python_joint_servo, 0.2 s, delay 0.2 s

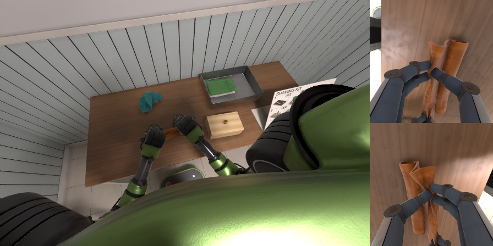R joints -26 -16 123 -13 -68 -160, 398 -91 101, 1 0 -100, -99 -12 -1, 0, tips 0 -7 142, 12 7 145, -12 8 145. L joints -37 -13 120 -27 -77 -137, 381 53 100, 0 0 -100, 99 12 0, 0, tips 0 7 141, 12 -8 144, -12 -8 145. Torso joints 741. Base. Camera 90 -19 875, 41 -13 -90, -31 -95 0
right.servo_j([-0.457, -0.276, 2.138, -0.230, -1.193, -2.793])
right.gripper.move(0.000)
right.move_thumb(0.000, -0.007, 0.142)
right.move_index(0.012, 0.007, 0.145)
right.move_middle(-0.012, 0.008, 0.145)
left.servo_j([-0.654, -0.233, 2.101, -0.476, -1.350, -2.385])
left.gripper.move(0.000)
left.move_thumb(0.000, 0.007, 0.141)
left.move_index(0.012, -0.008, 0.144)
left.move_middle(-0.012, -0.008, 0.145)
torso.move(0.741)
base.move(0.000, 0.000, 0.000)

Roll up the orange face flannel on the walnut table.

right.servo_j([-0.471, -0.184, 2.256, -0.258, -1.414, -2.788])
right.move_thumb(0.000, 0.007, 0.135)
right.move_index(0.012, -0.004, 0.139)
right.move_middle(-0.012, -0.004, 0.140)
left.servo_j([-0.597, -0.158, 2.229, -0.414, -1.493, -2.566])
left.move_thumb(0.000, -0.005, 0.135)
left.move_index(0.012, 0.002, 0.139)
left.move_middle(-0.012, 0.002, 0.140)
